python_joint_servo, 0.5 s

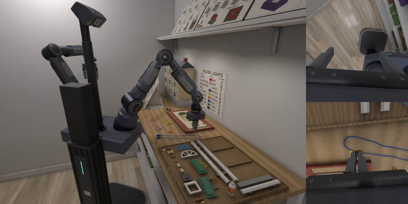R joints 35 24 -40 102 12 41 67, 211 -578 941, -1 1 -100, -57 82 1, 4. L joints -6 -9 -4 99 -21 91 2, 322 311 1231, 0 0 -100, 0 -100 0, 110. Torso joints 588. Base. Camera -807 -672 1471, 89 34 -32, 34 -94 -3
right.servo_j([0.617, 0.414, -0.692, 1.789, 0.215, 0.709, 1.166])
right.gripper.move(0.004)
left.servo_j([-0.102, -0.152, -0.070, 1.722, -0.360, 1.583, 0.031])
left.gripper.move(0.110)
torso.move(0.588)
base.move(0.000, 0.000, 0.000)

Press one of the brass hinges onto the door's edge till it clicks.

right.servo_j([0.538, 0.640, -0.662, 1.413, 0.265, 0.902, 1.366])
right.gripper.move(0.000)
left.servo_j([-0.102, -0.152, -0.070, 1.723, -0.361, 1.582, 0.031])
